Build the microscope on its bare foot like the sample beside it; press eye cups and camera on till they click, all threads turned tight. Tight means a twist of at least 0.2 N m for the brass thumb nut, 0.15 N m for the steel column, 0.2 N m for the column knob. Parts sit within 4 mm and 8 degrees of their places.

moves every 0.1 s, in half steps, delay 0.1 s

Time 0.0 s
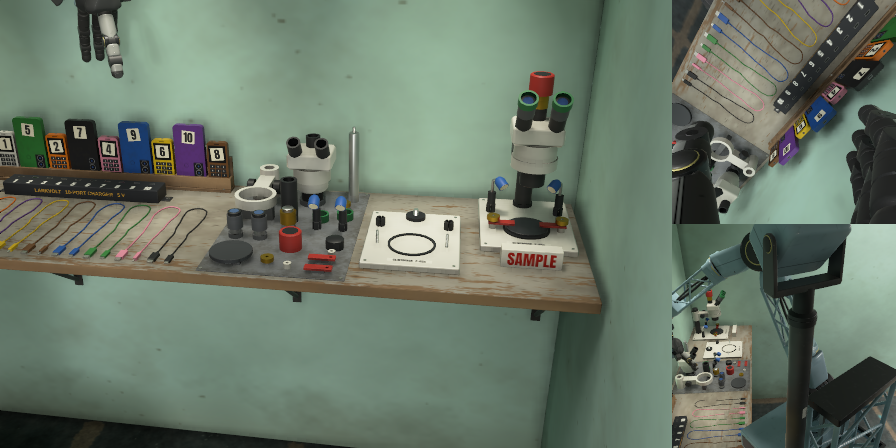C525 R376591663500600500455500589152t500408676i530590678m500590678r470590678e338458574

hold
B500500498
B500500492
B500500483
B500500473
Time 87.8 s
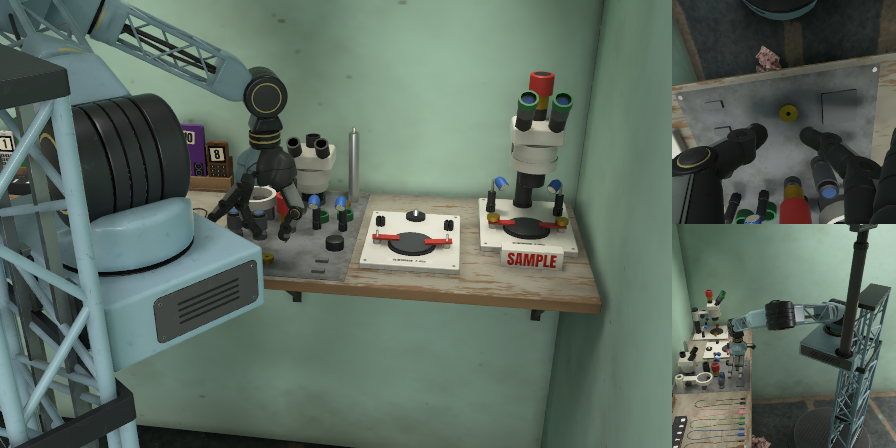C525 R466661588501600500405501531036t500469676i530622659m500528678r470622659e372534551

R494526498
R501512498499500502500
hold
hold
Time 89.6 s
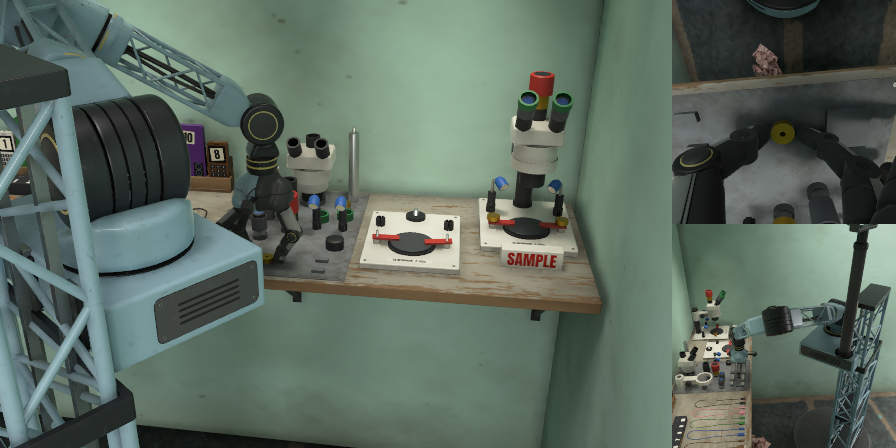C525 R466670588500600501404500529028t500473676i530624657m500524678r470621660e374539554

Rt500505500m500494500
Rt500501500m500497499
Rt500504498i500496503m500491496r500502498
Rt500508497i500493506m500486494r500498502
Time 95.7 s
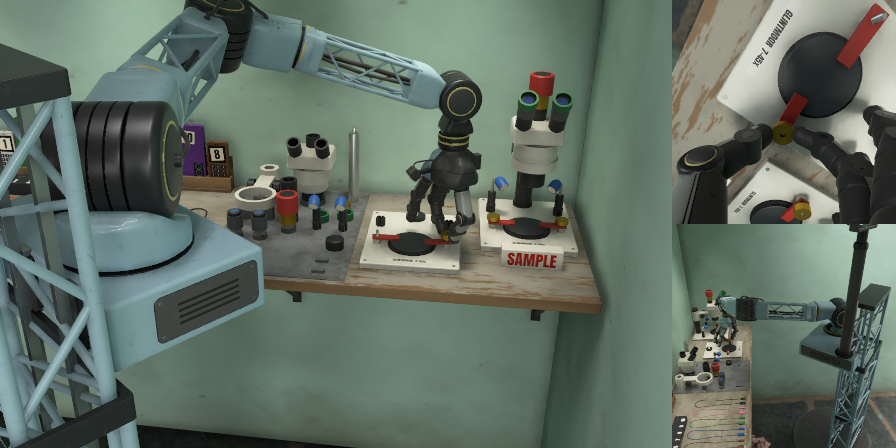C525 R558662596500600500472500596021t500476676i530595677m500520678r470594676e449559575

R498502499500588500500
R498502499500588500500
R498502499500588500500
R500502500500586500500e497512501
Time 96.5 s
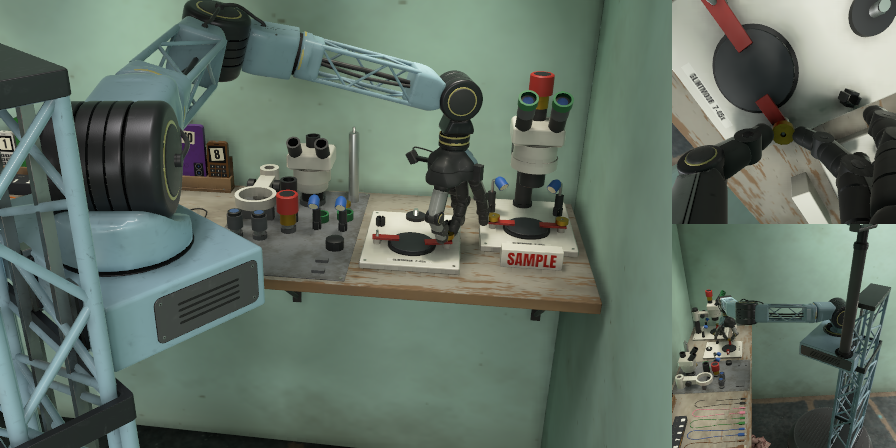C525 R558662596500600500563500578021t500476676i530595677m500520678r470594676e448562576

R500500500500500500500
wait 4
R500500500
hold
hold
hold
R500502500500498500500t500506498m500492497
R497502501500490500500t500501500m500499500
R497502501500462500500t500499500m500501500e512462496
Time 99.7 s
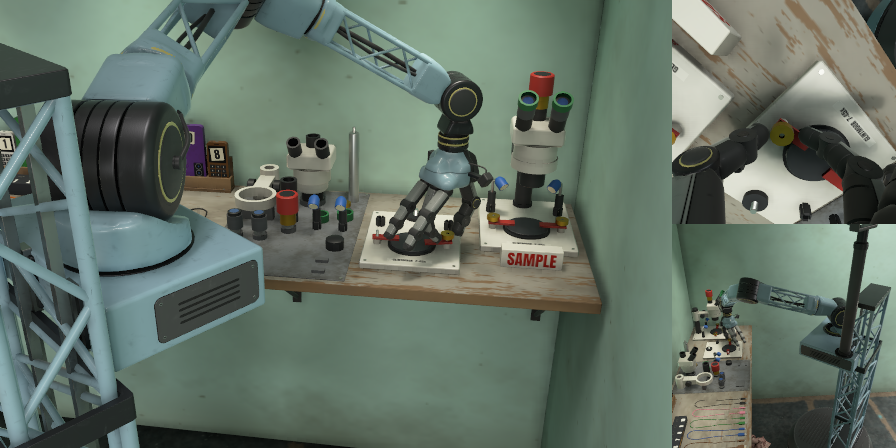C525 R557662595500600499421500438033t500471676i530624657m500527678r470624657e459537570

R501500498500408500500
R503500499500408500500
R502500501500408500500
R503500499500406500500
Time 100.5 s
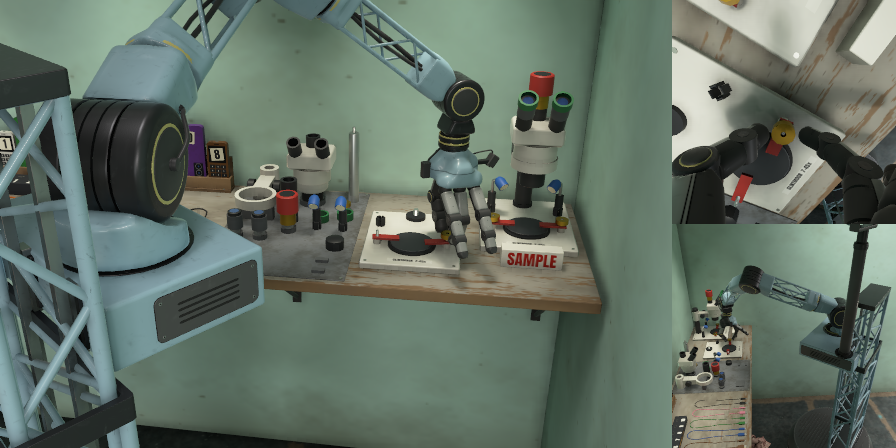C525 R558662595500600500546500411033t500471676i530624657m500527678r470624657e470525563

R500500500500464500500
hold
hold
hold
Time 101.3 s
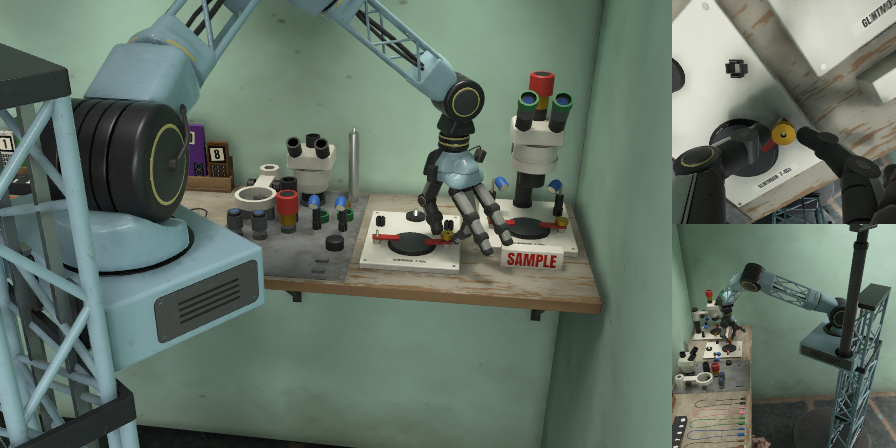C525 R558663595500600500564500423026t500474676i530624657m500523679r470624657e470525563

R500500500500542500500t500501500m500498499e477522515
R498500499500572500500t500504498i500499502m500493497r500498502
R498500499500590500500t500508497i500496504m500487495r500493506
R501500498500594500500t500510496i500493506m500484494r500493506
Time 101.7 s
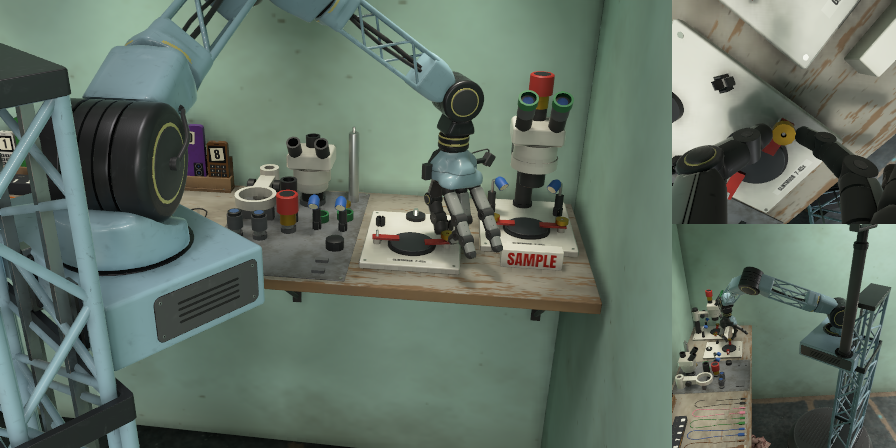C525 R557663595500600500527500404023t500475676i530623658m500522678r470622659e466529566

R501498498500594500500t500509497i500493506r500492506
R500498500498592499500t500510497i500492506r500492506
R500498500498592499500i500492506r500492506
R500500500500592500500i500492506m500486495r500492505
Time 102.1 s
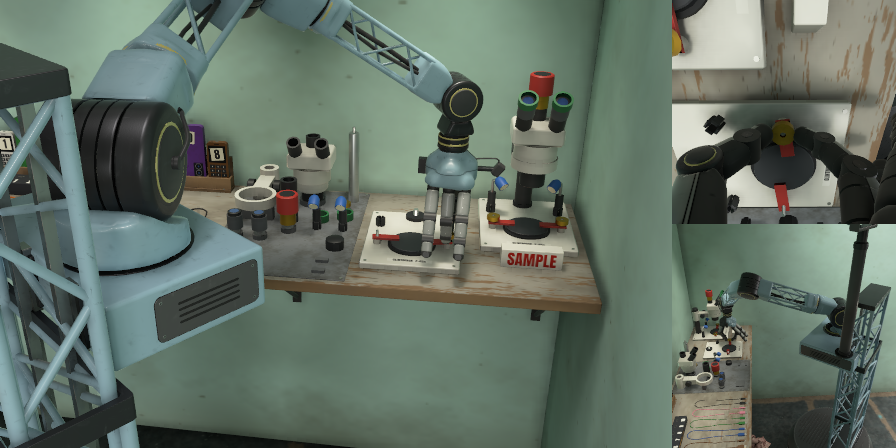C525 R557663595500600499463499407022t500475676i530614666m500521678r470612667e461535569

R498498499500592500500i500492505r500492505
R501498498500592500500i500492505r500492505
R500498500500590500500i500492505r500492505
R500498500500590500500i500492504r500492504
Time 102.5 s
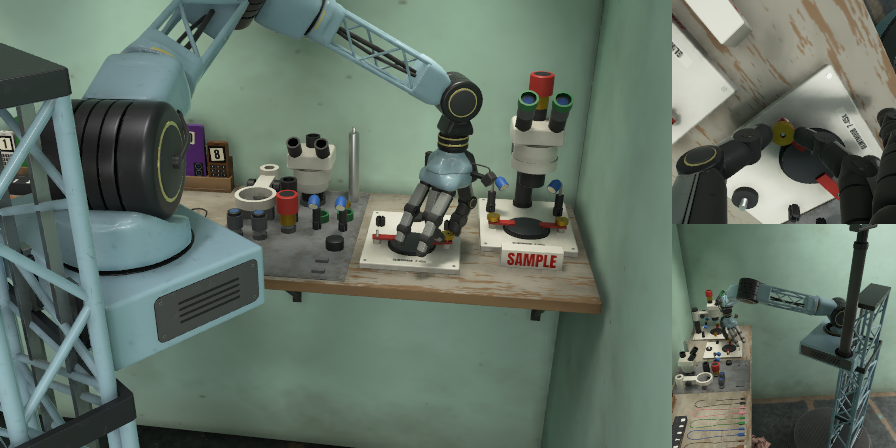C525 R557663596500600500419500441022t500475676i530606671m500521678r470604672e459538570

R498498499500590500500e481530510
R498498499498590499500
R498498499498590499500i500496502r500497501
R498498499499588502500
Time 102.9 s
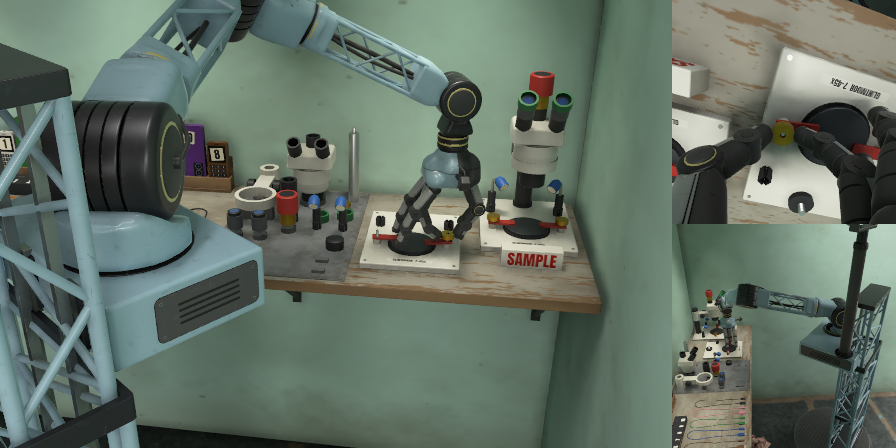C525 R557663596500600499400501508022t500475676i530598675m500520678r470597675e455545573

R500498500500590500500
R499498497500590500500
R498498499500590500500
R500498500500590500500
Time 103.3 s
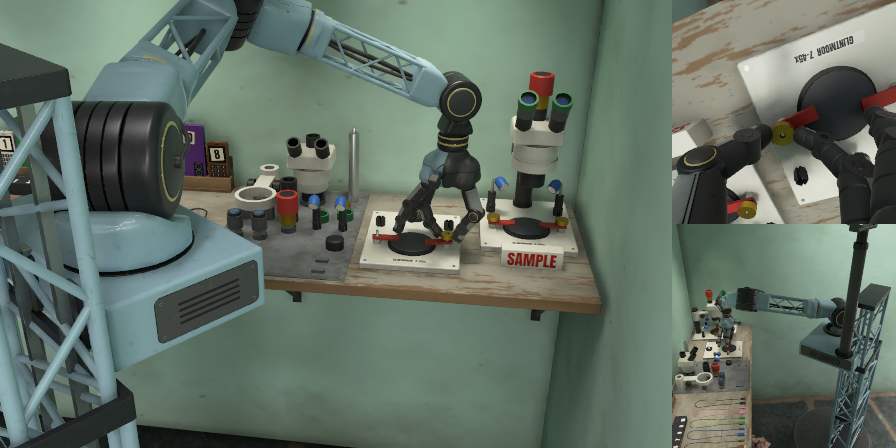C525 R557663596500600500419500559022t500475676i530595676m500520678r470595676e453548573

R500498500500590500500
R498498499500590500500
R500498500500590500500
R500498500500590500500
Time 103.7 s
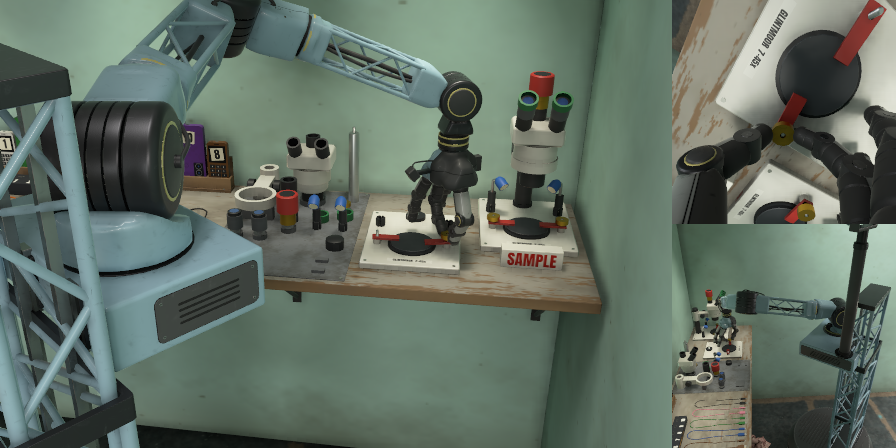C525 R558663596500600500469500595022t500475676i530595676m500520678r470595676e452551574

R500498500500590500500
R500498500500590500500e492520504
R500500500500590500500
R498500499500588500500
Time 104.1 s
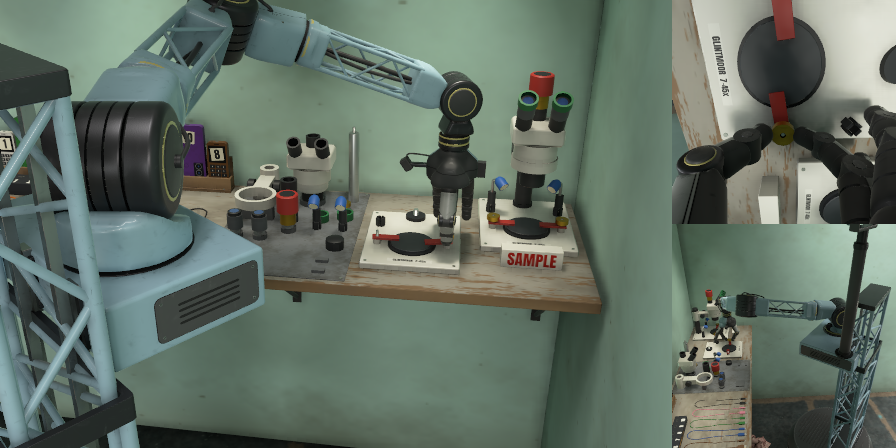C525 R558663596500600500531500595022t500475676i530595676m500520678r470595676e451554575

R500498500500564500500
R500498500500532500500
hold
hold
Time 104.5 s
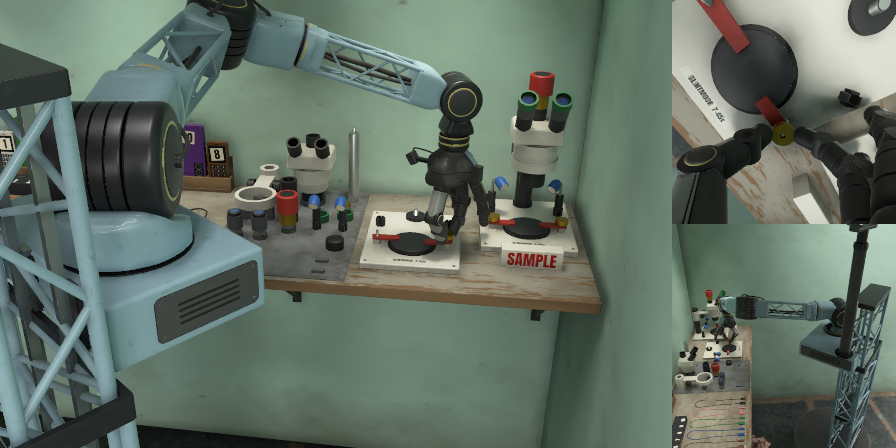C525 R558663596500600499564500577022t500475676i530595676m500520678r470595676e450557575

R498498499502496501500t500509497i500499500m500488496
R498498499500490500500t500504499m500495499
R499498502500462500500t500499500i500501500m500499500e508478496
R499498502500430500500i500501500m500500499
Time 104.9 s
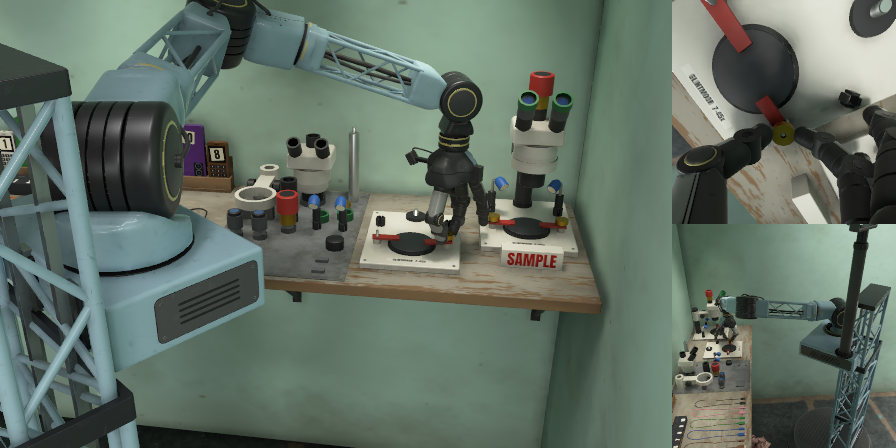C525 R558663596500600500556500583023t500475676i530595676m500521678r470595676e450555575

R500496500502412501500t500499500m500501500
R499498497500408500500t500499500m500502500
R498498499500408500500t500498500m500502500
R498500499500410500500t500497500m500503500
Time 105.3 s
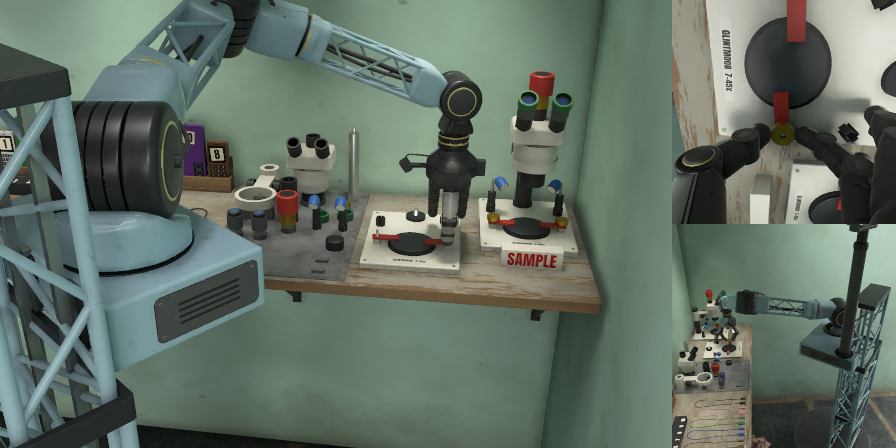C525 R557662596500600500497500600027t500473676i530596676m500523678r470595676e452550574

R500500500500410500500t500497500
R500500500500410500500t500499500i500508496m500503500r500508496
R500498500500410500500i500516491r500517491
R501498498500410500500i500521487r500517490
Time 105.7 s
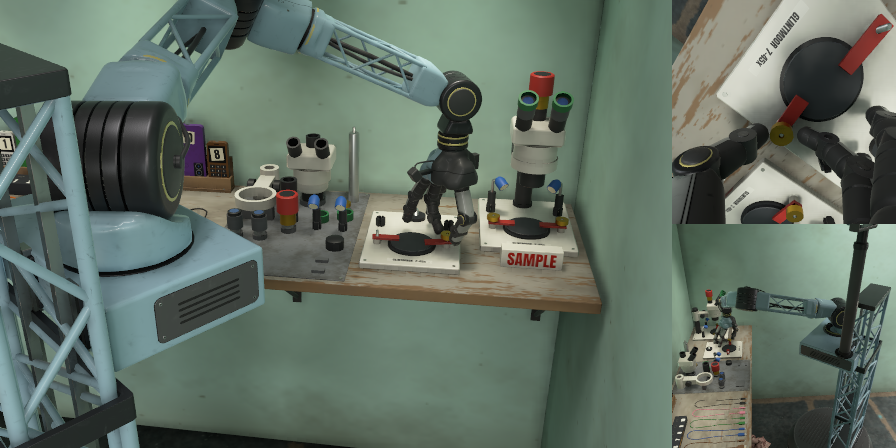C525 R557662596500600500445500583032t500470676i530600674m500526678r470599674e454547573

R499500497500410500500i500519487r500516489
R498500499500408500500i500513490r500514490
R500500500500410500500i500508493
R501500498500410500500r500506495e508484495
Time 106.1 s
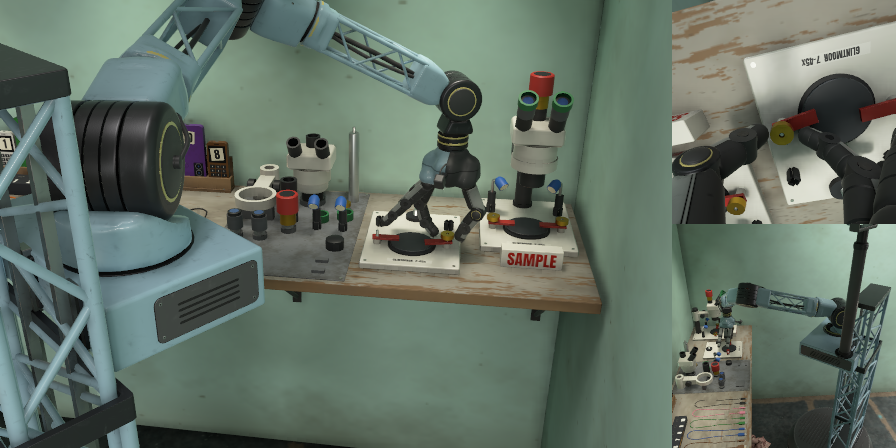C525 R557662596500600500404500527033t500471676i530621660m500526678r470622659e457542571

R501500498500410500500i500504496r500502498
R499498497500410500500r500502498
R501498498500410500500r500504496
R501500498502410501500i500505496
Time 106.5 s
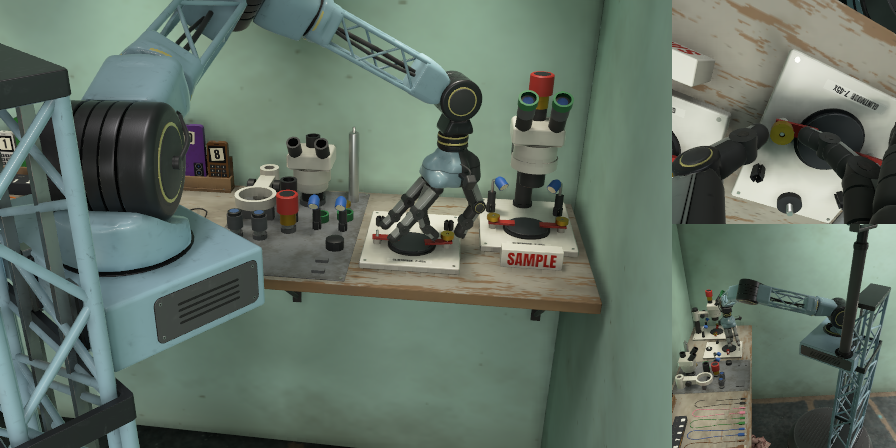C525 R557662595500600499406500465033t500471676i530621660m500526678r470622660e459538570

R500500500502410501500
R501500498500410500500r500504496
R502498501500408500500i500501499
R500498500500408500500
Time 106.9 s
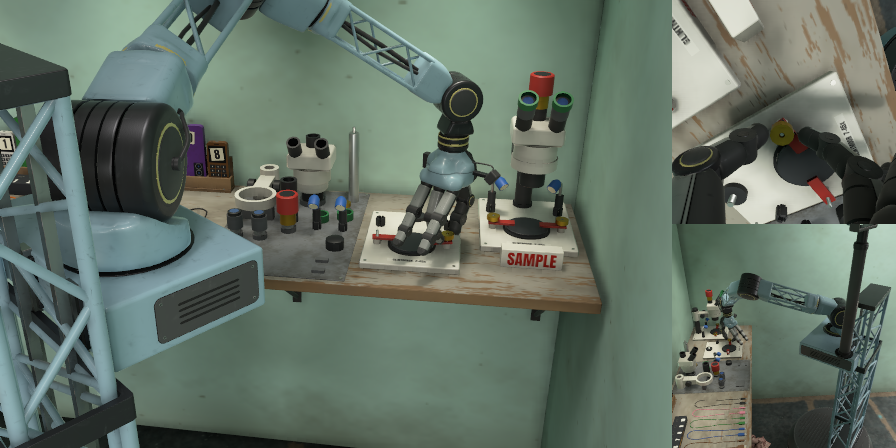C525 R557662595500600500439500421033t500471676i530625656m500526678r470622660e462534568

R501500498500408500500
R501500498500406500500
R502498501502406501500
R502500501502406501500
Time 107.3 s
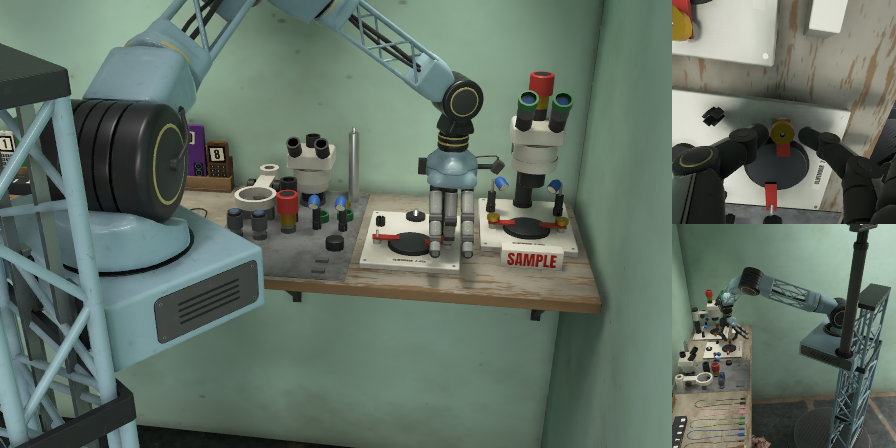C525 R558663595500600499508499400033t500471676i530625656m500526678r470622660e468527565

R500500500502404501500
R500502500500406500500
R500500500500434500500
R501500498500470500500
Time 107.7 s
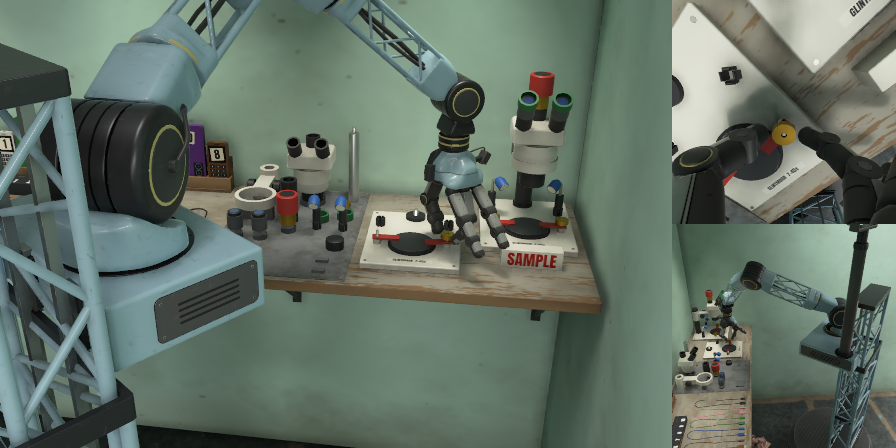C525 R558663595500600500563500423033t500471676i530625656m500526678r470622660e473522561

hold
hold
Rt500502500m500499500r500503497
R500500500500502500500t500506500m500495500
R500500500500506500500
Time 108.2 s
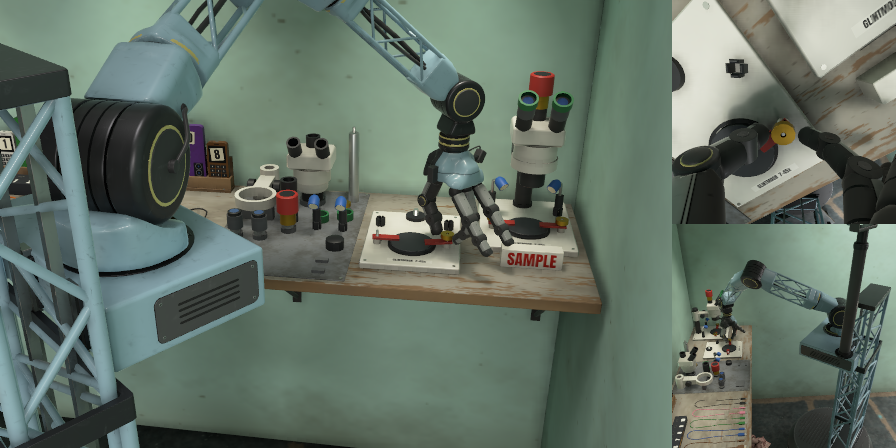C525 R558663595500600500565500424031t500471676i530625656m500526678r470621660e473522561

R500500500500514500500t500506500m500495500e488512509
R500500500500544500500t500502499m500499499e474524518
R500500500500576500500t500505498i500497502m500493498r500503498
R500500500500594500500t500508497i500493506m500488496r500499501
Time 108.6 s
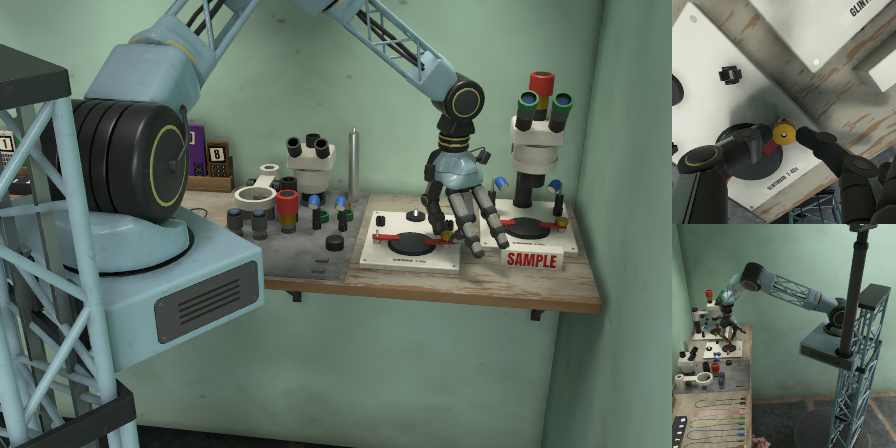C525 R557663595500600500541500409024t500475676i530624657m500522678r470621660e469526564

R501498498498596499500t500510497i500493506m500485495r500494505
R498500499498594499500t500509497i500492506r500492506
R498500499500592500500t500511496i500492506r500491507
R498500499500592500500i500492506r500493505
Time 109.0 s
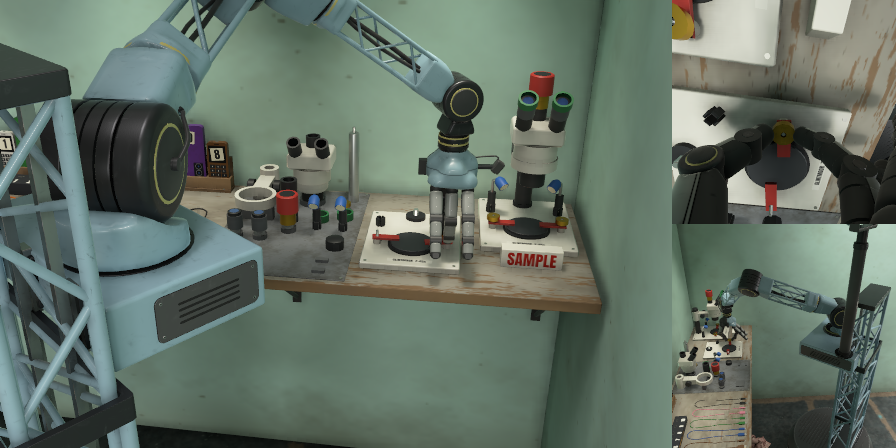C525 R558663595500600500477500403021t500476676i530615665m500520678r470614666e464531567

R498498499500594500500t500510497i500492505r500492505
R498498499498594499500i500492505r500495504
R498500499500594500500i500492505r500495503
R498500499500592500500i500492505r500495503
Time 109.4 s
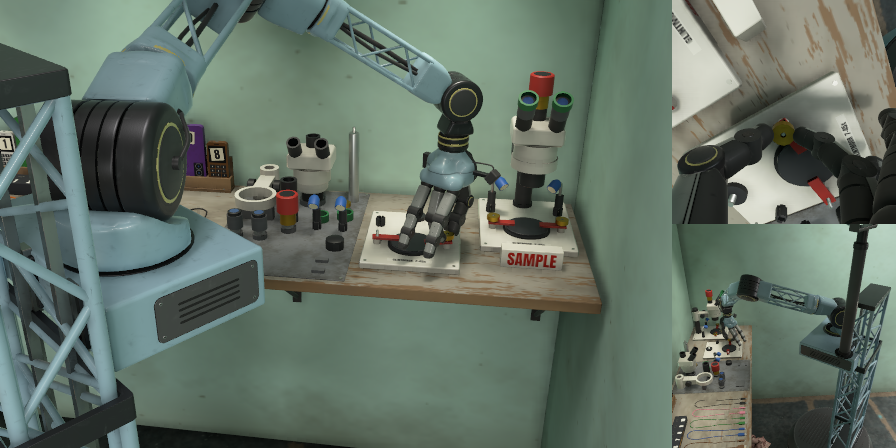C525 R557663595500600500428500431021t500476676i530606670m500520678r470607670e461535569

R498498499500590500500i500492504r500497502
R498498499499590502500r500497502
R498500499499590502500
R498500499500590500500i500496501r500500499
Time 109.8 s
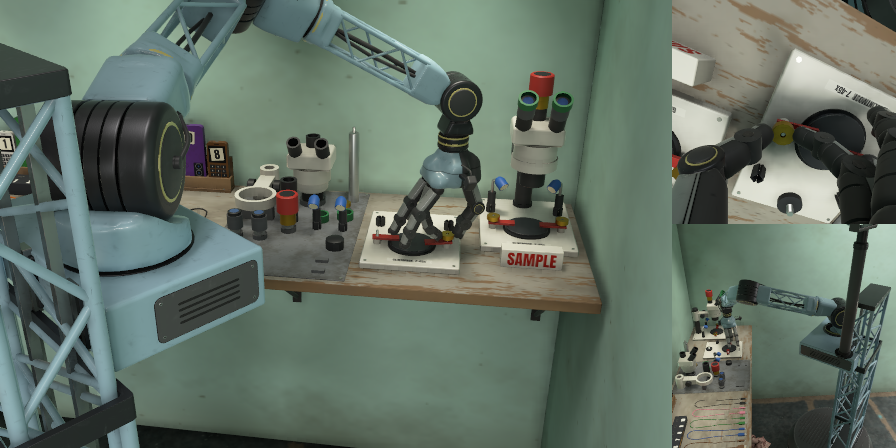C525 R557663596500600500401500488021t500476676i530598675m500520678r470603673e458540571

R497498501498588499500
R497498501500590500500i500498501r500499500
R500500500499590502500r500495502
R500498500500590500500r500494503e489524507
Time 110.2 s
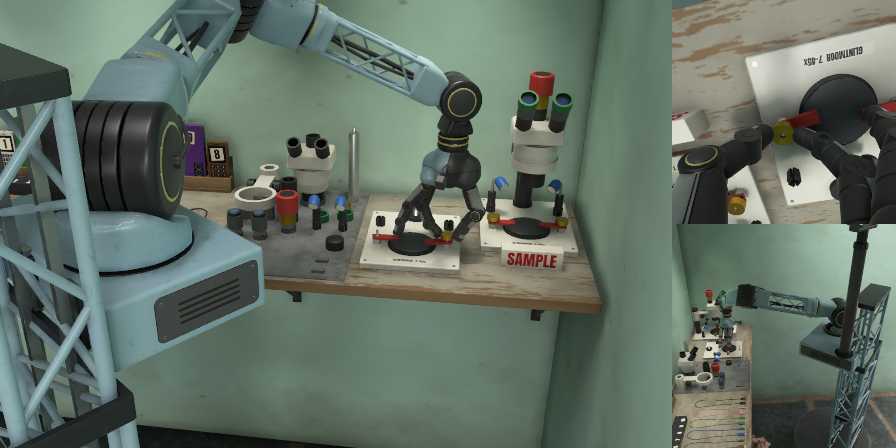C525 R558663596500600500417500555021t500476676i530595676m500520678r470601673e455545573

R499498502500588500500
R497500501500590500500r500496502
R499498502500590500500
R499498502500590500500
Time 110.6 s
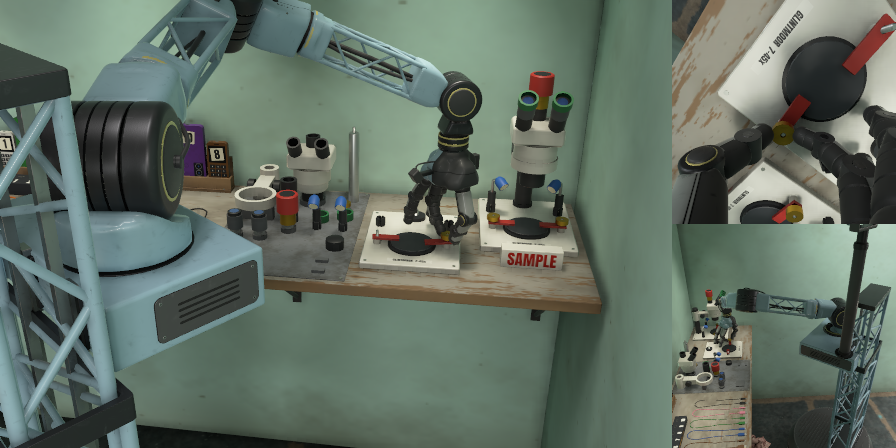C525 R558663596500600500465500594021t500476676i530595676m500520678r470596676e453550574

R500498500500590500500
R500500500500590500500
R499500502500590500500
R499498502500590500500
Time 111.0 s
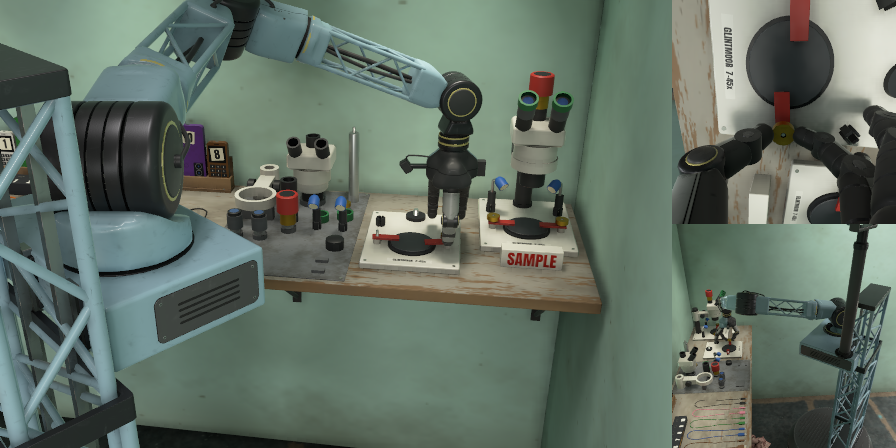C525 R558663596500600499526501596021t500476676i530595676m500520678r470595676e451553574

R500498500502586501500e497516503
R500500500502558501500
hold
R499498502500504500500
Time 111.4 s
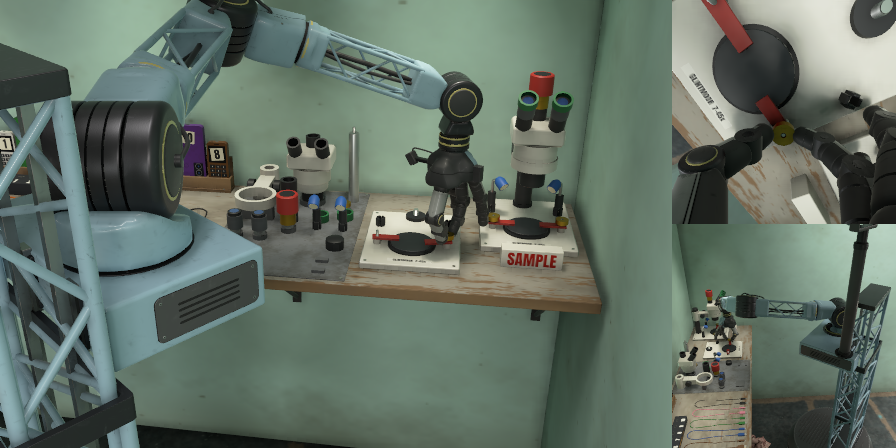C525 R558663596500600500563500577021t500476676i530595676m500520678r470595676e451555575

hold
hold
R499498502500496500500t500506498m500493498
R499498502500490500500t500501500m500499500
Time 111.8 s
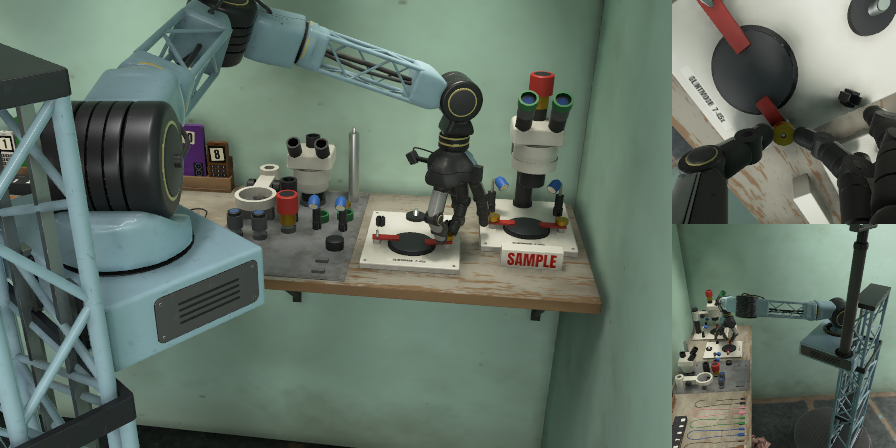C525 R558663596500600500563500578021t500476676i530595676m500520678r470595676e450555575

R499498502500462500500t500499500m500501500
R499498502502430501500
R500498500502410501500t500499500m500501500e508472495
R501498498500408500500
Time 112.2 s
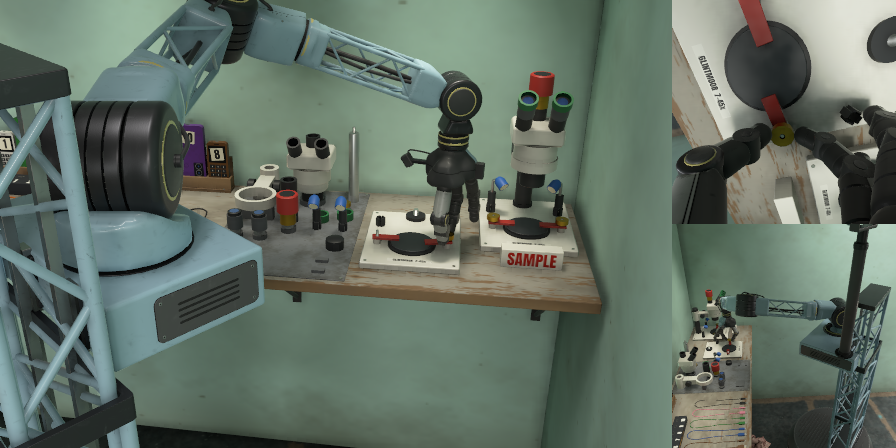C525 R557662596500600500536500593025t500474677i530595676m500522678r470595676e451554575

R501498498500408500500t500497499m500504499
R500500500500410500500t500497499
R500500500500410500500t500497499m500503500
R501500498500410500500t500499500i500510495r500510495
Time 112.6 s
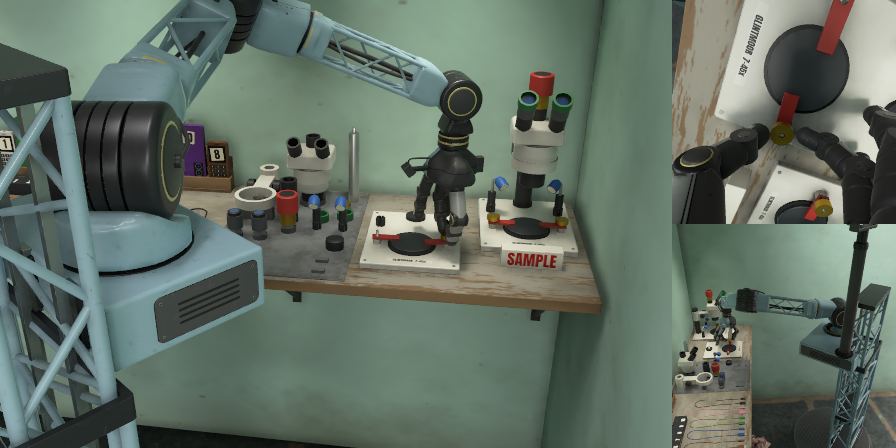C525 R557662596500600500466500594031t500471676i530595676m500525677r470595676e453548573

R498498499500410500500i500517491r500517491
R499498497500410500500t500501500i500517490r500522486
R498500499500410500500i500516489
R500500500500410500500i500514489r500512490
